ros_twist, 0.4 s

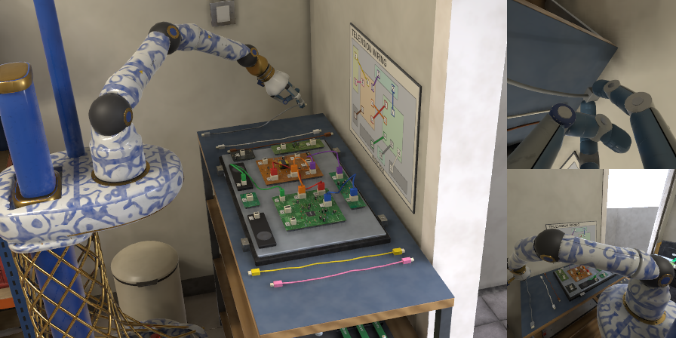R 673 391 72, 65 -2 -76, 76 -2 65, 21, tips 0 28 103, 12 3 149, -14 4 150. Base. Camera 105 -1732 1053, 16 86 -49, 97 -22 -6

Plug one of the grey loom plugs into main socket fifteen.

twist: {linear: {x: -0.129, y: 0.004, z: 0.174}, angular: {x: 0.01, y: 0.09, z: 0.00}}
gripper: {position: 0.006}
thumb: {thumb_x: 0.000, thumb_y: 0.000, thumb_z: 0.000}
index: {index_x: 0.000, index_y: 0.000, index_z: 0.000}
middle: {middle_x: 0.000, middle_y: 0.000, middle_z: 0.000}
cmd_vel: {linear: {x: 0.000, y: 0.000}, angular: {z: 0.000}}
